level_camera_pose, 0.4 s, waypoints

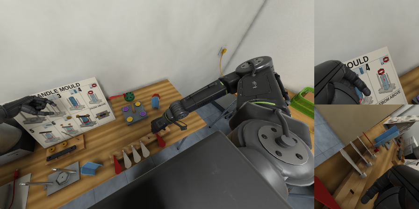R 1 565 232, -10 98 18, -88 0 -48, 8, tips 12 25 105, 13 54 106, 6 37 62, -8 34 55, -17 33 50. L -438 361 243, 53 82 21, 26 7 -96, 16, tips 13 -19 105, 13 -60 106, 5 -36 62, -9 -33 56, -18 -33 50. Base. Head -27 54. Camera 654, 0 81 59, 100 0 0
R500641308490598518412500452008t500500500i500500500m500500500r500500500l500500500 L391590311553582521526507404016t500500500i500500500m500500500r500500500l500500500 B500500500 E500500

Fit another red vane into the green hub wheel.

R500650309490598518413500451008r500500499 Lt501500500i500501500
